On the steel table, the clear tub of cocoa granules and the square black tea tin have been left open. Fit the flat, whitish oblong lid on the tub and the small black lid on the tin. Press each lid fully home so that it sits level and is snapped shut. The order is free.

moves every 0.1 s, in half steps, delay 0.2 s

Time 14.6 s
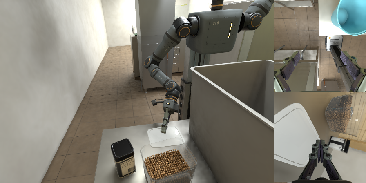C528 R524625378466557425475418449000e521577498 L712527414500600500401500490106e716457494

hold
hold
hold
hold
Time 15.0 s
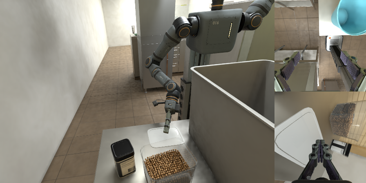C528 R526627380469557424479418447000e521577500 L712527414500600500401500490106e716457494

R498500501
hold
hold
hold
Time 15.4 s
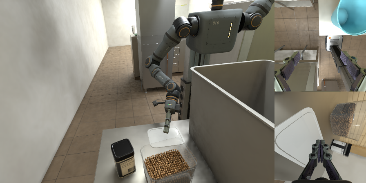C528 R526626380469557424479418447000e521577500 L712527414500600500400500490106e716458494

hold
R501510502
R500524500
R500534500
R500534504
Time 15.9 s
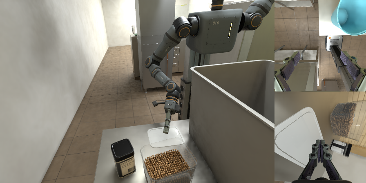C528 R526627380469557424479418447000e522577500 L712527414500600500401500490106e716458494

R499524523
R496512543
R491506562
R488506570
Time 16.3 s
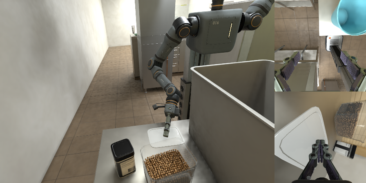C528 R526633380469557424479418447000e526580501 L712527414500600500400500490106e716458494

R487506571
R487506569
R489500559
R491490546502502499536
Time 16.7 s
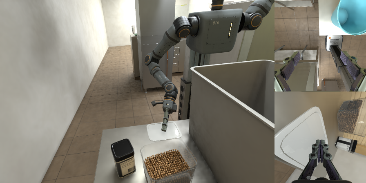C528 R525633391470556423479417448000e520573508 L712527414500600500401500490106e716458494

R494464526500504500500
R498434513494506501500
R501404506479512507500
R504388511459520513500
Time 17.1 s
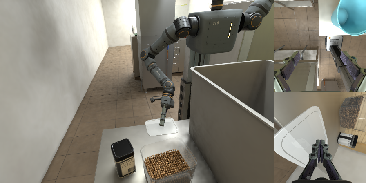C528 R524631400469557424479418448000e513564511 L712527414500600500401500490106e715458494

R514390542446524518500
R523406579441526521500
R531442611445518524500
R538478623452512524500
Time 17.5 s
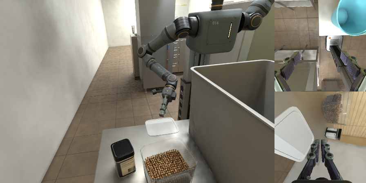C528 R525614402459540418480408466010e511560514 L711527413500600500400500490106e716458494

R538532611464498522500
R535580588474488519500
R524618555485478515500
R513634527494472510500
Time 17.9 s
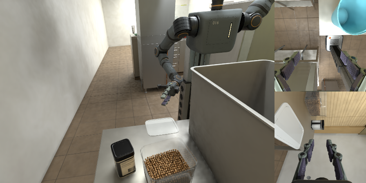C528 R531608421448508415491400495036e545564539 L712527414500600500401500490106e715457494

R505622509499476507500
R501598502502484504500 L496498502
R501560502
hold
